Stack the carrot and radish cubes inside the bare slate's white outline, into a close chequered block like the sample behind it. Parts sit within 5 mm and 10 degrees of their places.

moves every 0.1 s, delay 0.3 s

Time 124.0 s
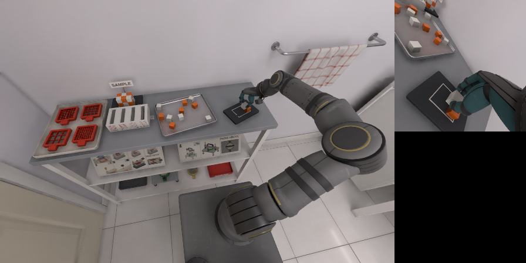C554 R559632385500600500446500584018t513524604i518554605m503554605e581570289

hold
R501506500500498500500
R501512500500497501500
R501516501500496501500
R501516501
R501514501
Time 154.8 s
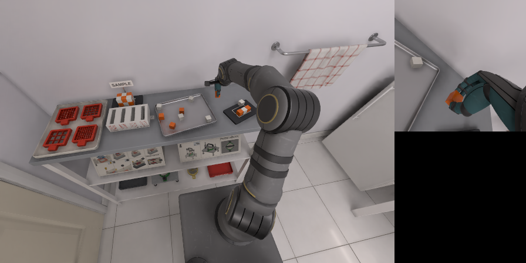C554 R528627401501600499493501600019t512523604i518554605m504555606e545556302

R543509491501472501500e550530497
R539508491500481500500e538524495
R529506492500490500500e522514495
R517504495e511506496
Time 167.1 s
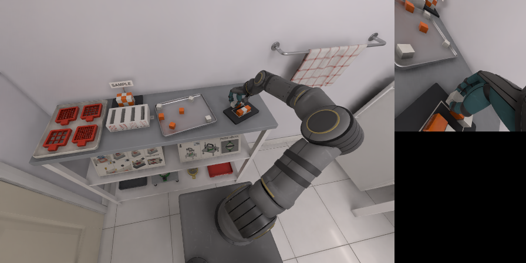C554 R547637393500600501443500582018t513523604i518553605m503554605e573568298

hold
hold
hold
Rt500509498i500493498m501497499
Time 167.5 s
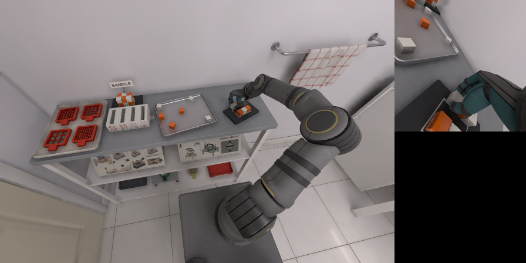C554 R548641393500600501443500582018t513523604i518553605m503554605e574569299

Rt500503499i500498499m500499499
Rt500499500i500501500m500501500
Rt500499500i500502500
Rt500499500i500502500m500502500
Rt500498500i500502500m500503500
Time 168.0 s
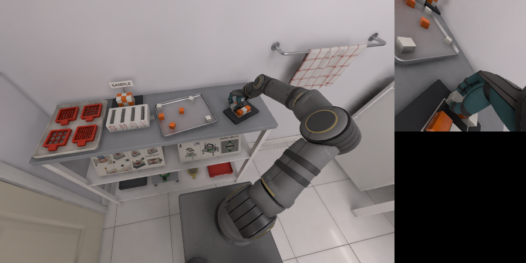C554 R548641393500600501443499582020t512522604i518554605m503554605e574570299

Rt500496500i500504500m500505500
Rm500503500
Rt500498500i500504500m500503500
Rt500501500
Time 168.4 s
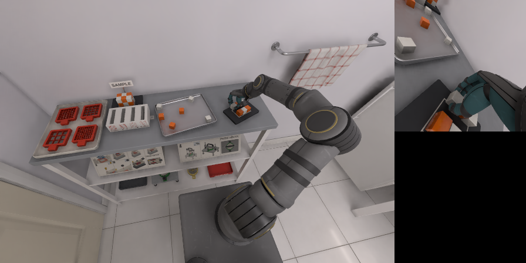C554 R548641393500600501443499582024t512520604i518556605m503557605e574570299

R500498500t500501500
R499487501500499501500
R495474502500498501500
R479467506502493503500
R459467511504487504500
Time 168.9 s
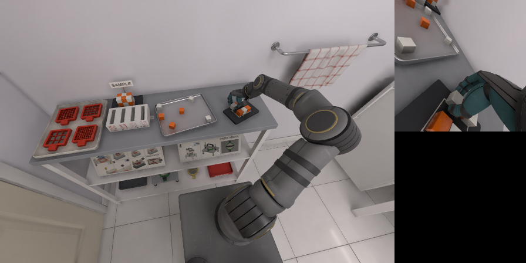C554 R548641393500600501443499582030t512518604i518561605m503560605e574570299

R441473516505482506500
R430481519505479506500
R426492520505479507500
R424501521505479507500
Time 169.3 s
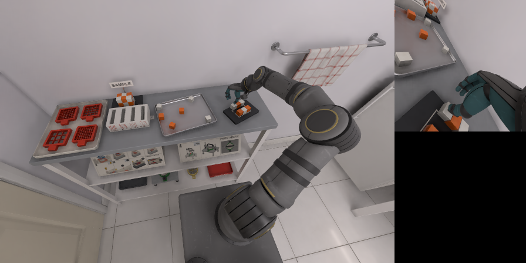C554 R542631395498600503438496578030t512518604i518561605m503560605e572568300

R426509520506479507500
R430514519505480506500
R441515516504486505500
R454513512503492503500
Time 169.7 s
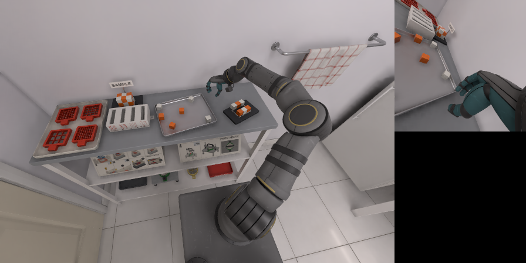C554 R518627402489599507421487560030t512518604i518561605m503560605e567575311

R472508507
hold
hold
hold
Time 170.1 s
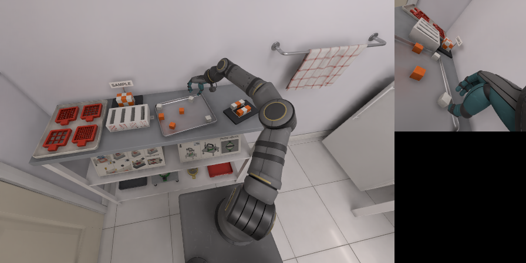C554 R496632408482598508412480544030t512518604i518561605m503560605e558585322

R500499500
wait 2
R500507500t500496500i500504500m500504500
R500515500500501500500
R500522500499502500500e505511502
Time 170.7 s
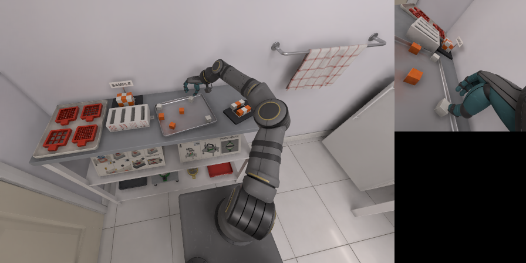C554 R493633409481598509412479543030t512518604i518561605m503560605e556586324

R501523500e505511502
R501520500
R501516500
R500510500
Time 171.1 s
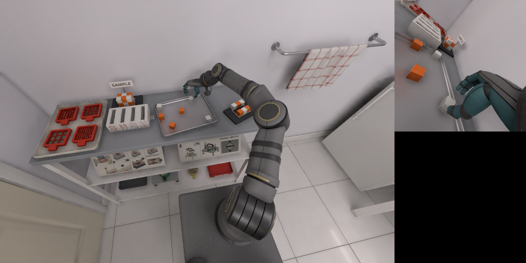C554 R493638409481598509413479544037t512515604i518564606m503564605e556588324

hold
hold
hold
Rt500503500i500497500m500497500
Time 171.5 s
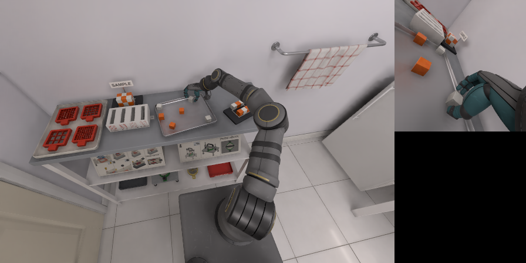C554 R493643409481598509413479545038t512514604i518565606m503564605e557590325

Rt500505500i500494500m500495500
hold
Rt500504500i500494500m500495500
Rt500504500i500494500m500495500
Ri500494500m500495500
Rt500503500i500494500m500495500
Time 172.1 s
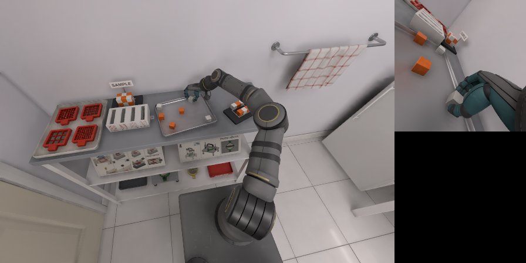C554 R493643409481598509413479545029t512518604i518559606m503560605e557591325

Rt500499500i500499500m500495500
Rt500502500i499497499m500499500
Rt501508499i499495498m500499499
Rt501514497i499492497m500498498
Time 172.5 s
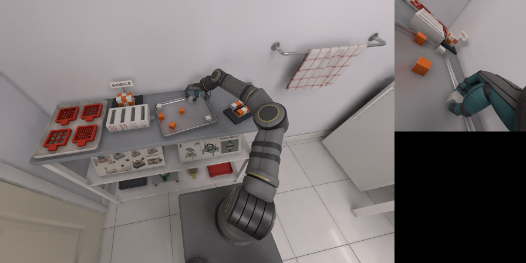C554 R493643409481598509413479545022t512520604i518554606m503555606e557591325

Rt501515496i500491497m501497498
R500498500t501515496i500490497m501495498
R500488500
R503475500501501500500t501513497m500495499
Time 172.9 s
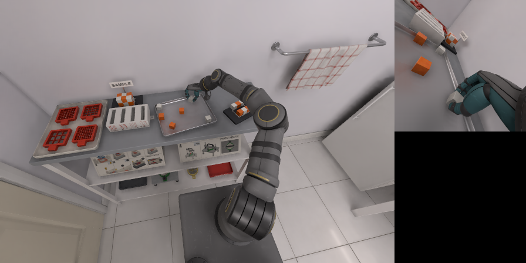C554 R493643409481598509413479545020t512521604i517553605m503554605e557591325

R513464497501504500500
R527460493500507500500
R545466487500511500500
R559476483500513500500
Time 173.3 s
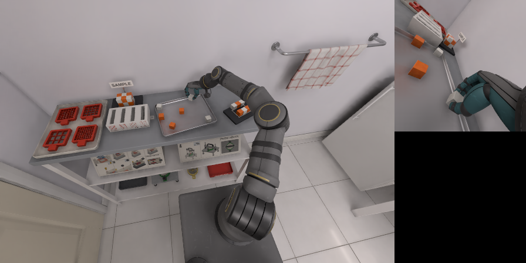C554 R493638409481598509413479545019t512522604i518552605m504554605e557589324

R568486481500515500500
R571492480499515500500
R572496480499515500500t502514496
R572498480499515500500
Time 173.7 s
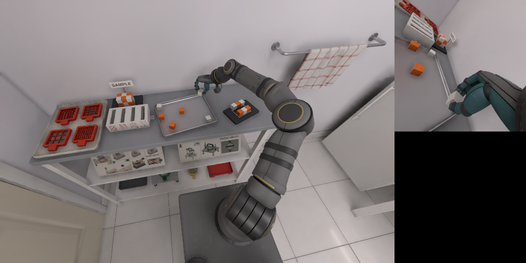C554 R508628404483598512420479556019t512521604i518552605m504553605e565579316

R572499480500515500500
R571500481500515500500e522495462
R569501481500515500500e519498464
R565500483499513500500
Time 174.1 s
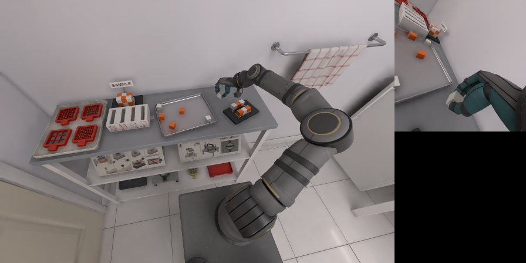C554 R533626398485598515431479569018t512522604i518552605m504553605e575573301

R555500485499510500500
R542500489
R525500493
R512500497
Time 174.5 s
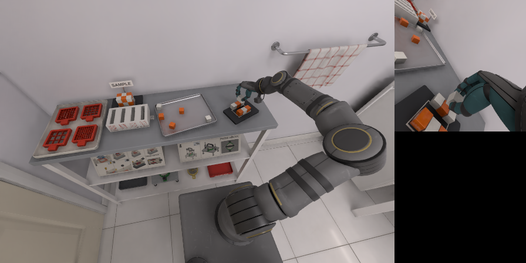C554 R556626392488598518444479580018t512522604i518552605m504553605e582571289

R504500500500500499500
hold
hold
hold
